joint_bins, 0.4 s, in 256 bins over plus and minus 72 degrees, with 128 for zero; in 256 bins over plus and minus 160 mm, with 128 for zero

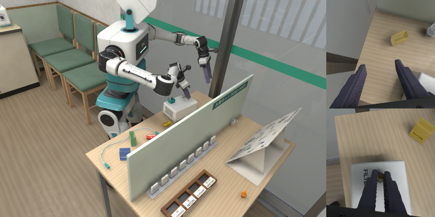R joints 82 12 -101 106 -126 65 63, 434 90 121, 35 31 -88, 65 -76 -1, 13. L joints 67 41 -59 104 -120 94 48, 547 199 215, 36 -3 -93, -8 -100 0, 60. Torso joints 391. Base. Camera 568 -1157 972, -18 77 -62, 96 27 5

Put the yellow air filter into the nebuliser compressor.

127 127 128 127 127 127 128 20 128 128 128 128 128 128 128 120 128 128 128 128
